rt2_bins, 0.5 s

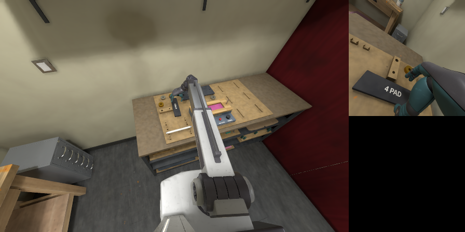R 752 75 920, 1 -1 -100, 12 99 -1, 70, tips 15 5 122, 23 90 123, 6 90 123, -9 31 79, -18 32 70. Base. Camera 28 164 1658, 60 -6 -80, -9 -100 0

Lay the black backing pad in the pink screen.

0 132 136 95 128 128 166 64 128 128 128 128 128 128 128 128 128 128 128 128 128 128 128 128 128 128
